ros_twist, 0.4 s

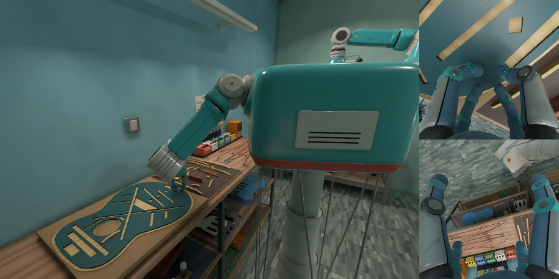R 371 -196 534, 0 0 -100, 0 100 0, 126, tips 0 -73 123, 72 0 123, 0 72 123, -72 0 123. L 146 530 67, -1 0 -100, 51 86 -1, 27, tips 0 20 124, 20 0 123, 0 -20 124, -20 0 123. Base. Camera -662 253 556, 95 14 -28, 14 -99 -2

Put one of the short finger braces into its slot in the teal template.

right_twist: {linear: {x: 0.001, y: 0.000, z: 0.000}, angular: {x: 0.00, y: 0.00, z: 0.00}}
right_gripper: {position: 0.126}
right_thumb: {thumb_x: 0.000, thumb_y: 0.000, thumb_z: 0.000}
right_index: {index_x: 0.000, index_y: 0.000, index_z: 0.000}
right_middle: {middle_x: 0.000, middle_y: 0.000, middle_z: 0.000}
right_ring: {ring_x: 0.000, ring_y: 0.000, ring_z: 0.000}
left_twist: {linear: {x: 0.197, y: -0.100, z: -0.005}, angular: {x: -0.01, y: 0.00, z: -0.53}}
left_gripper: {position: 0.027}
left_thumb: {thumb_x: 0.000, thumb_y: 0.000, thumb_z: 0.000}
left_index: {index_x: 0.000, index_y: 0.000, index_z: 0.000}
left_middle: {middle_x: 0.000, middle_y: 0.000, middle_z: 0.000}
left_ring: {ring_x: 0.000, ring_y: 0.000, ring_z: 0.000}
cmd_vel: {linear: {x: 0.000, y: 0.000}, angular: {z: 0.000}}
